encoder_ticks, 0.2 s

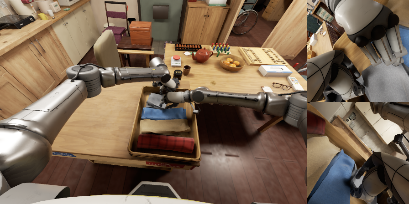R joints 58 50 -80 104 104 -16 -52, 595 -33 33, 19 37 -91, 1 93 37, 14, tips 15 29 134, 17 72 135, 7 47 80, -11 43 71. L joints 71 23 -78 75 77 -55 -29, 697 -34 34, 18 25 -95, 1 97 26, 14, tips 15 -30 134, 16 -72 136, 6 -47 80, -11 -43 72. Torso joints 745. Base. Camera 133 4 638, 63 4 -78, 7 -100 0
2706,2612,1141,3232,3226,1861,1461,14,15,29,134,17,72,135,7,47,80,-11,43,71,2858,2307,1157,2906,2926,1428,1719,14,15,-30,134,16,-72,136,6,-47,80,-11,-43,72,745,0,0,2048

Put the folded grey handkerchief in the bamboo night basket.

2707,2614,1143,3234,3228,1859,1460,14,15,29,134,16,73,135,7,47,81,-11,44,71,2861,2305,1158,2904,2930,1423,1719,14,15,-30,134,16,-72,136,6,-47,80,-11,-44,72,745,0,0,2048
